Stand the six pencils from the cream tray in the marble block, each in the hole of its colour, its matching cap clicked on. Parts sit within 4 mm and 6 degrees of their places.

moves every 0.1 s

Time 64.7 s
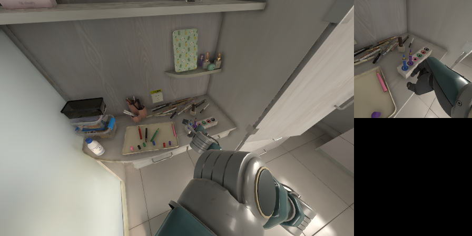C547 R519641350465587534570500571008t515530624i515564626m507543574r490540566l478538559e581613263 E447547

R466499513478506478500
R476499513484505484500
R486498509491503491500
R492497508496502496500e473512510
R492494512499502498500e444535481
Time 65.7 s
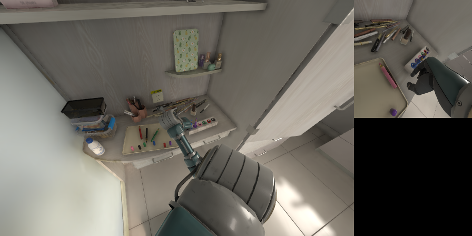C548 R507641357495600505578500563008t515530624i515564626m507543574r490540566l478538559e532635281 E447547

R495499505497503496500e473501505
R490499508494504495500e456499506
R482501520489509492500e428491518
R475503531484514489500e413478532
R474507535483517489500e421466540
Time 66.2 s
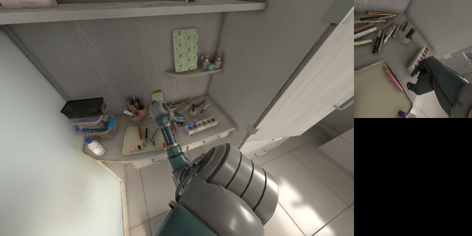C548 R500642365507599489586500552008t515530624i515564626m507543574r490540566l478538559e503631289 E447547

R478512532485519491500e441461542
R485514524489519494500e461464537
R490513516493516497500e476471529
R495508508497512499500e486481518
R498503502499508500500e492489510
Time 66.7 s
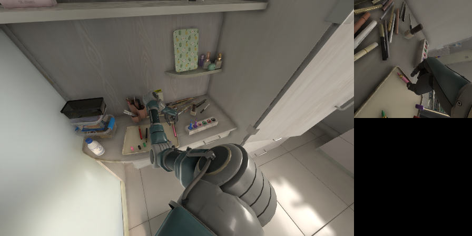C548 R493649375509594467597499525008t515530624i515564626m507543574r490540566l478538559e484615304 E447547

hold
hold
hold
hold
hold
R501502499
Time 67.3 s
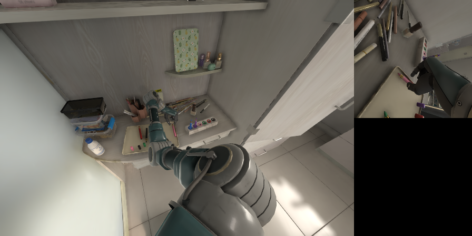C548 R492649376508594467598500522008t515530624i515564626m507543574r490540566l478538559e483614305 E447547

R502506499
R502511499
R501513498
R500511498
R499508498
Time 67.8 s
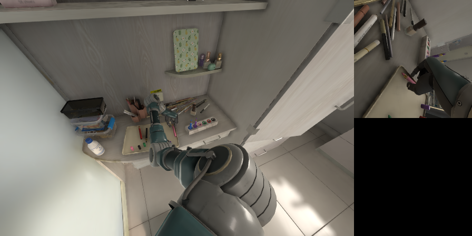C548 R493654375508594467598500522008t515530624i515564626m507543574r490540566l478538559e484615305 E447547

R498505499
R497503498
R497502498
R498501498
hold
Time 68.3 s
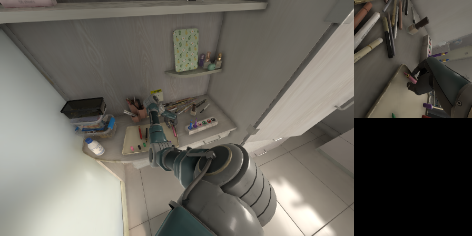C548 R492656375508594467598500522008t515530624i515564626m507543574r490540566l478538559e484615305 E447547

hold
R500500499
hold
hold
hold
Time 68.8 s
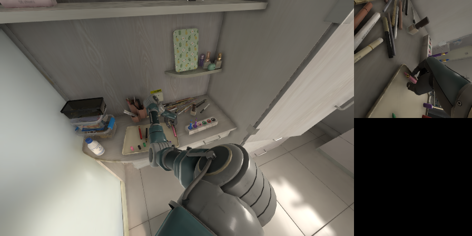C548 R491656375508594467598500522008t515530624i515564626m507543574r490540566l478538559e483615305 E447547

R500501498501498500500
R500503498501495500500t500503500
R500503498500494500500t500505500
R500503499500495500500
R500502499500497500500t500505500
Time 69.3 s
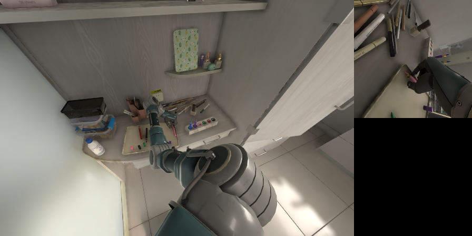C548 R492657376510594468596499529005t515534625i515564625m507543574r490540566l478538559e484616303 E447547

Rt500505500
Rt500506500
Rt500506499
Rt500507499
Rt501504498i501496499
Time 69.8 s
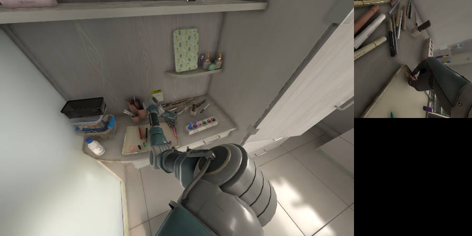C548 R492657376511594468596499529000t515540625i515564625m507543574r490540566l478538559e484617303 E447547

Rt501507497i501492498m500500498r500500498l501501498
Rt502509496i502489497m500500497r500500497
Rt501509497m500500497l501501497
Rm500500497r500500497
Rm500500497r500500497l500500498
Rm500500497l500500498
Rm500500497r499500497l500500498
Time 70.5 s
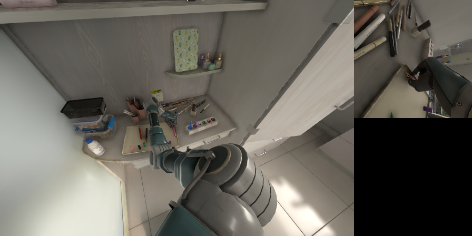C548 R492657376511594468596499529000t515541624i515563625m507543568r491540561l479540555e484617303 E447547

hold
Rm500500497r500501497l500501498
R499500498
R499495498m500500497r500501498l500501498
R500486498
R501473498500499500500
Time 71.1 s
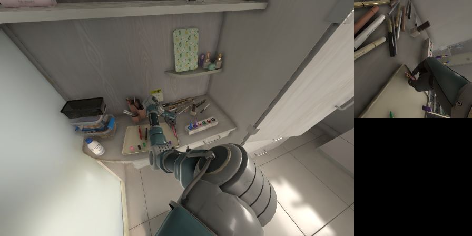C548 R492655375511594468596499529000t515541624i516562625m507543564r490541557l478541552e484616302 E447547

R502463496500498500500m500501499r500501499l500501499
R505459492501495500500e496500495
R511461485503490501500e496506484
R518468476507485503500m500501500r499501499e502518469
R526475468511482505500e525531463
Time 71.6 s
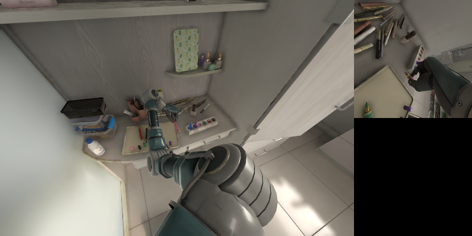C548 R496636370512596474591500542000t515541624i516562625m507545563r490542556l478542551e483620296 E447547

R532483463515481508500e545538457
R536487464519481512500e561536455
R537489469522483516500e562529454
R537489476523486519500e566521455
R536489485522489521500e562513456
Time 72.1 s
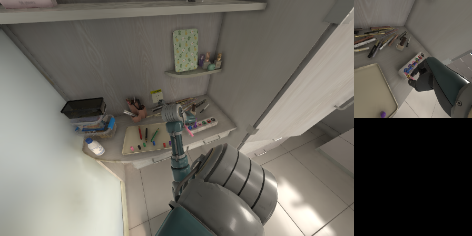C548 R513630356493599510574498568000t515541624i516562625m507545563r489543556l478542551e511636272 E447547

R536489493522491522500e564504456
R535490502522493522500e567497457
R534491510522494523500e567490458
R532492520522495525500e548488466
R531495526521496525500
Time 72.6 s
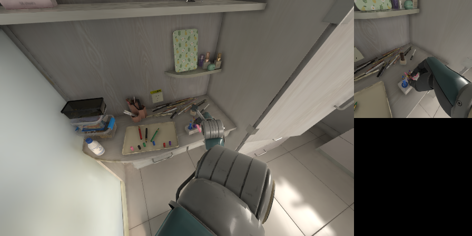C548 R528624359457581540565497576000t515541624i516562625m507545563r489543556l478542551e543634252 E447547

R526502528520497524500
R521509527519498522500
R516516521516500519500
R511518515512500515500
R505514508508500510500
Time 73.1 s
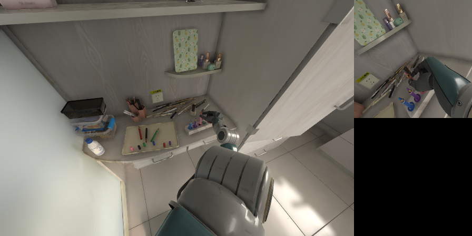C548 R539626373430541558562496578000t515541624i516562625m507545563r489543556l478542551e548632246 E447547

R501507503505501506500
hold
Rt502508497
hold
hold
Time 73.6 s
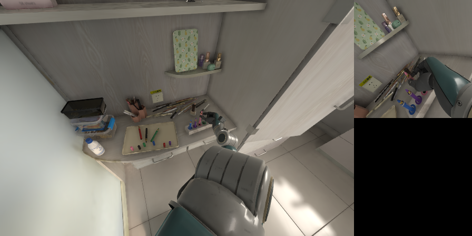C548 R539628374428534561563496577000t515541624i516562625m507545563r489543556l478542551e548631245 E447547

R500500499
hold
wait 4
R498500500
hold
R498500500
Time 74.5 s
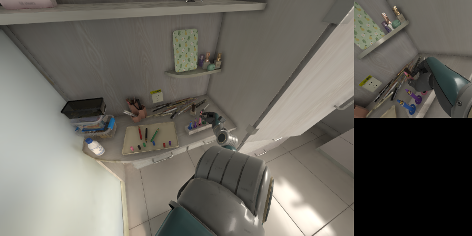C548 R539628374428535561563496577000t516540624i516562625m507545563r489543556l478542551e548631245 E447547

hold
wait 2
R500501500
R502502500499500501500
R502504500
R501505499
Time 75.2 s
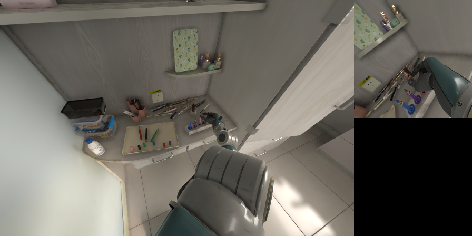C548 R540629374428534560563497577000t516540624i516562625m507545563r489543556l478542551e549631245 E447547

R499505499
R499504499
R499503500
R499503500
R499502500
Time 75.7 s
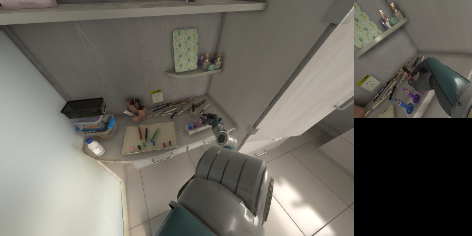C548 R540631374428534560563497577000t516540624i516562625m507545563r489543556l478542551e549631245 E447547

R499502499
R499503499
R499503499
R499504500
R499505500
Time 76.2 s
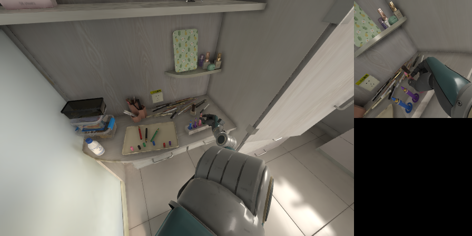C548 R540633374428534560563497577000t516540624i516562625m507545563r489543556l478542551e549631245 E447547

R499505499
R499505499
R500505499
R500505500
R500505500
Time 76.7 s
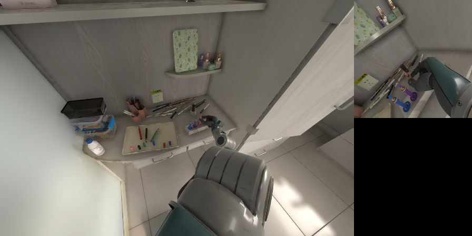C548 R540636374428534560563497577000t516540624i516562625m507545563r489543556l478542551e550631244 E447547

R499505499
R499505499
R499506499
R499506500
R499505500
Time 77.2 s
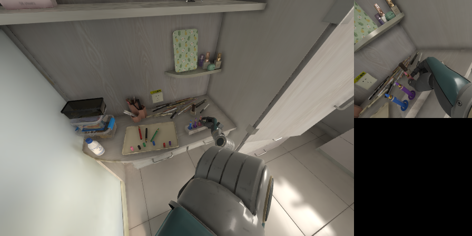C548 R540639374428534560563497577000t516540624i516562625m507545563r489543556l478542551e550630244 E447547

R499504499
R499500500
R499499500
hold
hold
hold
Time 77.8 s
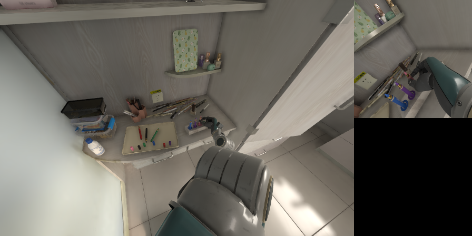C547 R540639374428534560563497577000t516540624i516562625m507545563r489543556l478542551e550630244 E447547

Rt499508498i501490497
Rt499507498i501491497
R499500499500499500500t500503499i500496499
Rt500500499i500501500
Rt500499499i500502500
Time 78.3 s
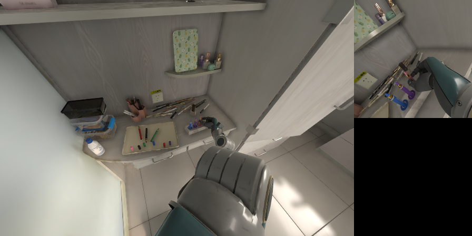C547 R540639374427534560563497578000t516539624i516563625m507545563r489543556l478542551e551630244 E447547

R499500500t500499500i500502500
Rt500498500i500502500
Rt500496500i500504500
Rt500491500i500504500m500499505r500500503l501498502
R500498499i500502500m499499506r500499504l500499503
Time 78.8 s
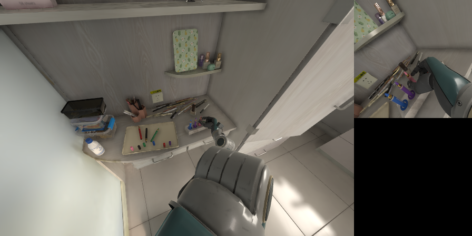C548 R540639374427534560563497578008t516533624i516567625m507544566r490542557l478541552e551630244 E447547

R503496494499500498500t499494500i499499500m499500506r500498507l501498506
R507494486497500496500m499500506r500499504l500499504e508494489
R505492478494499493500t499498500m500499505r500500504e513490484
R498491474492497490500t500499501r500500502l500500502e517487483
R486493473489493486500m500500502r500500502e520486487
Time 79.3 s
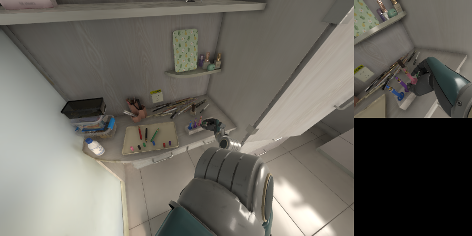C547 R541636365431548554560497580012t515528624i515567625m506543573r490541564l478539557e555627238 E447547

R475497473487489482500i500499500r500500502l501500502e520488495
R468499474487484480500e521490502
R464500475489480480500r500499501e529487510
R461501478491477482500r500499501l500500501e543478519
R460503481493475483500e544478529
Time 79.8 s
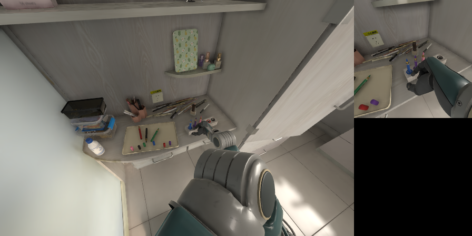C547 R526637352440576524535498594012t515528625i515566625m506543574r490540566l479539559e569619239 E447547

R459503487496473485500e532486536
R458502492498471488500e520493542
R457502497499470490500
R456503501500470491500
R455503506501470492500
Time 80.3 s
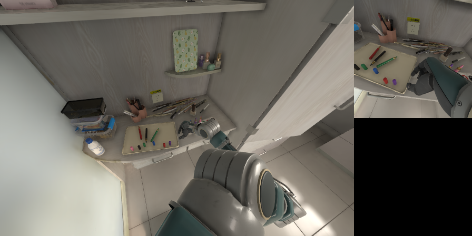C548 R505640348454589493485499599012t515528625i515566625m506543574r490540566l478539560e581614262 E447547

R454502511502470493500
R453502516502470495500
R452502521502470496500
R453503525502470497500
R455503526503470498500
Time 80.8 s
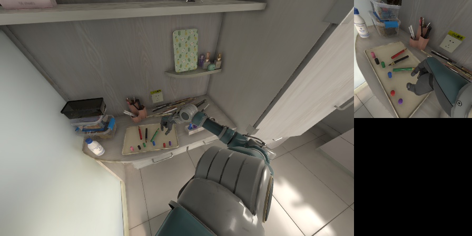C548 R481642355472593475435501576012t515528625i515566625m506543574r490540566l478539560e576606300 E447547

R461507525502471499500
R467512521502474500500
R476514515502478501500
R483513509501482501500
R490508504501487501500
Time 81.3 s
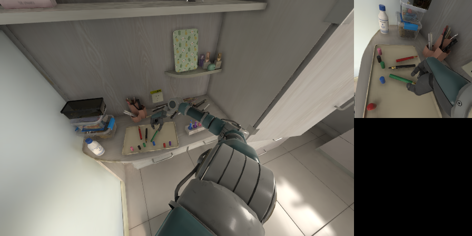C548 R466648365487594468408501539012t515528625i515566625m506543574r490540566l478539560e559603320 E447547

R495502501501492501500
R499499499500496500500
R500499499500499500500
hold
hold
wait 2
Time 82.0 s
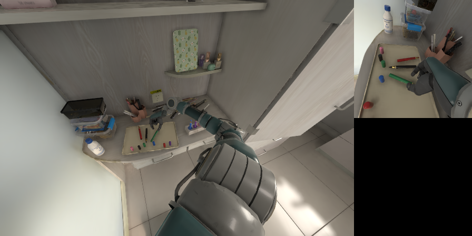C548 R466649365489594468406500534012t515528625i515566625m506543574r490540566l478539560e556604321 E447547

hold
hold
R501499498
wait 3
R500502500
R500505500
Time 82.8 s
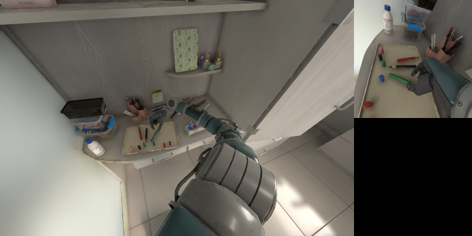C548 R466649366489594468406500534012t515528625i515566625m506543574r490540566l478539560e556604321 E447547

R500510500
R500514499
R500515499
R500513499t500504500i500498500
R500509499t500506500i500496500
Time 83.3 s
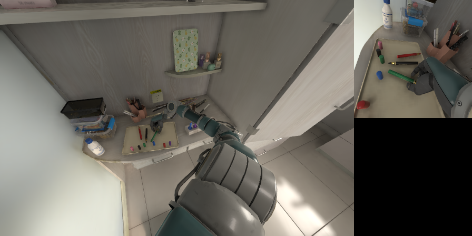C548 R466656366489594468406500534010t515530625i515565625m506543574r490540566l478539560e554606320 E447547

R501505499t500506500i500495500
R501502499t500506499i501495500
Rt499507499i500495500
Rt499507499i501495500
Ri501495500
